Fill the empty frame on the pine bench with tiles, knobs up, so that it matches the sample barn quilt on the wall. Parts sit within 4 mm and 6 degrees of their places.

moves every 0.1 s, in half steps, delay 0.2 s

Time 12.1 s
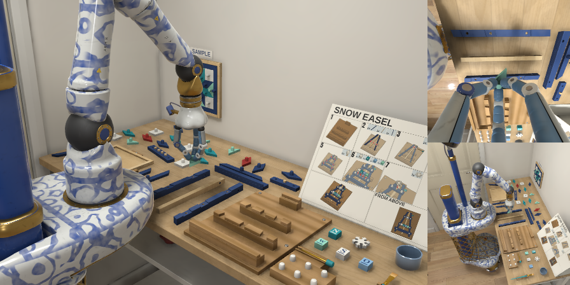C522 R477641571501600499595499532008t500489646i510506647m489506647e435521532

R386508578502470504500
R384510578502470502500
R384512576502470502500
R385516574502470502500
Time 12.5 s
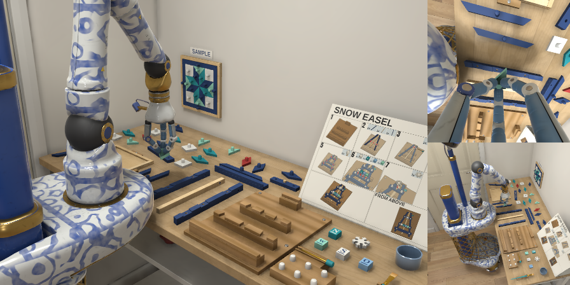C522 R456643584501600499587500549008t500489646i510506647m489506647e432521534

R383518572502470504500
R381520572502472504500
R383524572502472502500
R383530570502470502500
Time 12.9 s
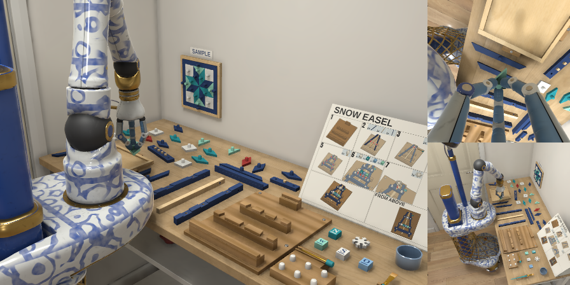C522 R430647600501600500573500568008t500489646i510506647m489506647e428523546

R385536566500470502500
R391544561500474502500
R404552553502478502500
R429556541502484502500
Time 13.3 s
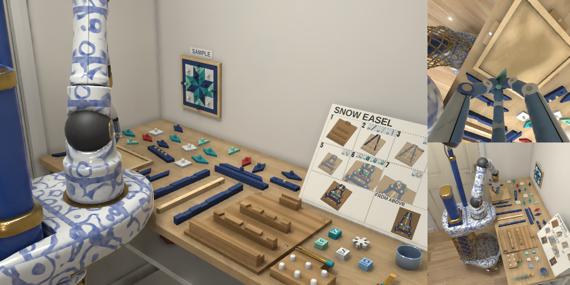C522 R409653612501600499560500580008t500489646i510506647m489506647e424528558

R456556527502490502500
R479546515502494502500
R492530503
R500514500
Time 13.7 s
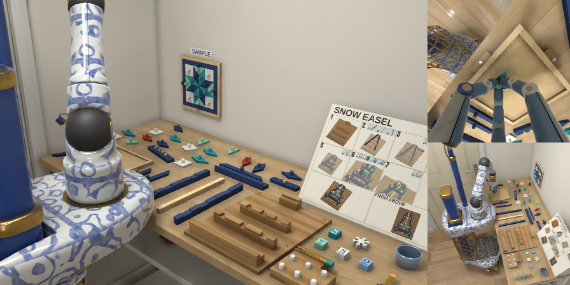C522 R396665619501600499551501586008t500489646i510506647m489506647e416539573

hold
hold
R500500502
R500500500
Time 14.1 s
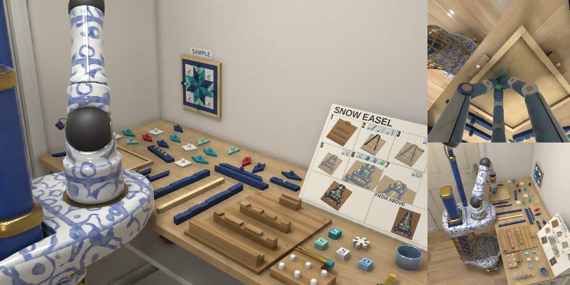C522 R396667619500600500550500586008t500489646i510506647m489506647e416539574

R504500496500498502500
R507500492
R509500493498498502500
R507502492498496502500
R504506496
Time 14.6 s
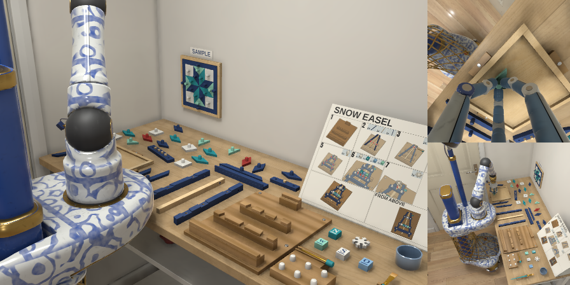C522 R397667618499600499549501587008t500489646i510506647m489506647e417539574

R502510498500500500500
R500510500
R500510500
R500510500
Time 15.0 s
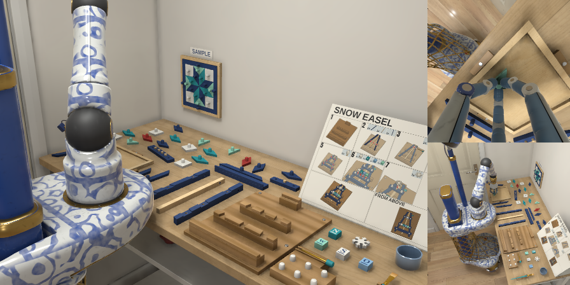C522 R397668618499600499548502587008t500489646i510506647m489506647e418540575

hold
hold
R500502500t500505498i493496497m508496496
Rt500502499i497498498m503498498
Rt500499500i501500500m499500500
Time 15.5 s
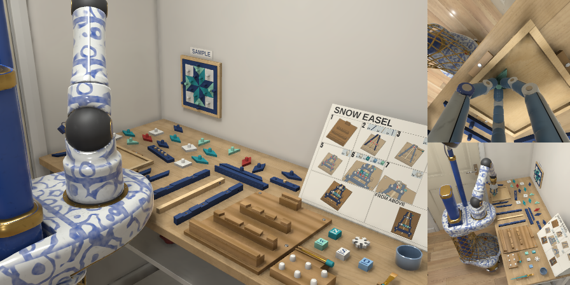C522 R397670618499600499549502587010t500487647i511506647m488506647e417541576

Rt500499500i501501500m499501500
Rt500498500i501501500m499501500
R500498500t500498500i502501500m498501500
R500486500t500496500i504503500m496502500
R504470500t500491500i509505500m491505500
R520446497500506500500
R542428497500512500500t500494500m495503500
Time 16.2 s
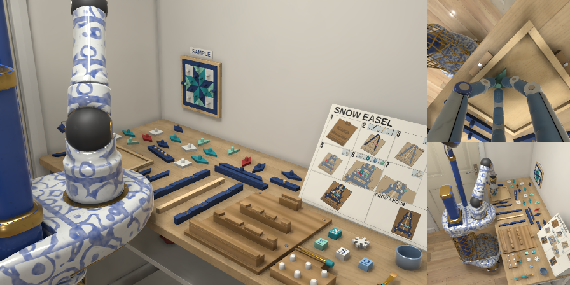C522 R398667618499600499548502587020t500482647i516509647m484509647e418539574

R577426495500522500500
R609438496498532500500
R629452495498538498500
R633464493500540498500
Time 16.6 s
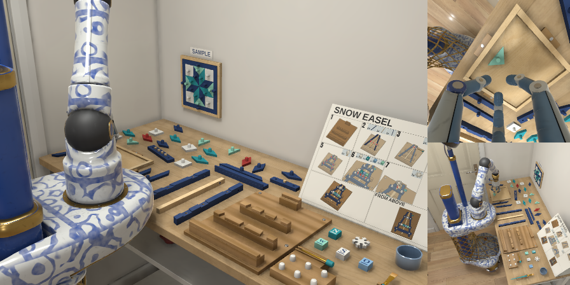C522 R409654617498600500558501581032t500476647i521512647m479511647e423533566

R635474491500540498500
R637482494498540498500
R637488494498540498500
R637492494500540498500
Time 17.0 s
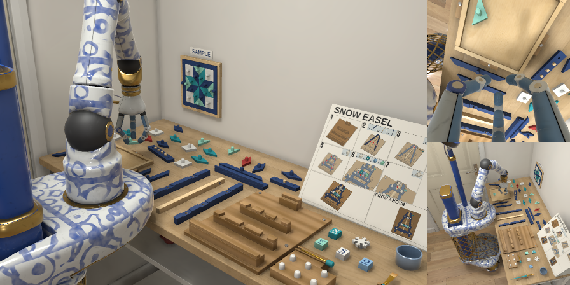C522 R440647616498600500581501558032t500476647i521512647m479511647e434528557

R639496492500540498500
R639498494500540498500
R637504494500540498500
R637506494500540498500
